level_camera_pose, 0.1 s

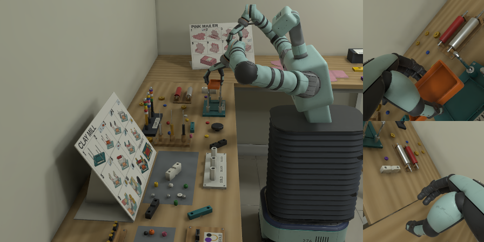R 293 556 2173, 1 100 0, -94 0 -33, 39, tips 12 13 104, 20 65 105, 6 65 105. L 146 638 1771, -2 100 2, 98 2 -20, 50, tips 12 -8 105, 20 -71 106, 5 -71 105. Base. Camera 783, -1 43 90, 100 2 0
R573639793501600500406500467039t500500500i500500500m500500500 L536659693498600502598502480050t500500500i500500500m500500500 B500500500

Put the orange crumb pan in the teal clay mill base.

L537672695499600501599502483035t501476497i499511499m500512498
